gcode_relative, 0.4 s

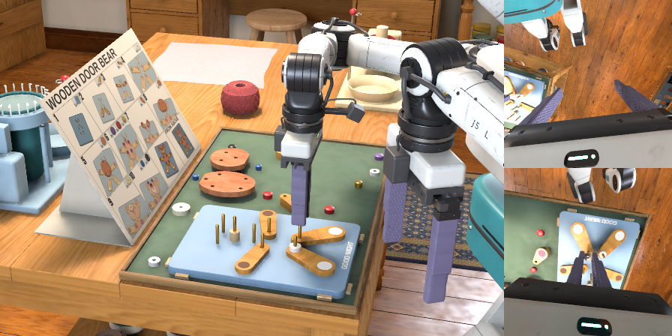R 396 -196 880, -1 0 -100, 44 90 0, 18. L 357 178 1020, 0 0 -100, 0 100 0, 128. Camera 750 1000 1601, -19 -87 -45, -98 21 1

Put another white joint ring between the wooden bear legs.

T1 G91 G1 X-0.3 Y0.9 Z-4.1 A0.0 B0.0 C0.0 S0.0
